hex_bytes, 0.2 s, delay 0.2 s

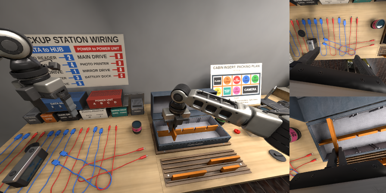R 138 408 311, 0 100 0, 99 0 12, 7. L -304 235 251, 0 100 0, 99 0 -15, 110. Base. Head 9 34. Camera 507, 0 57 82, 100 0 0

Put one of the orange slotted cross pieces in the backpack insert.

8007FF80F800800800FFE800800800800800800000800800800800800
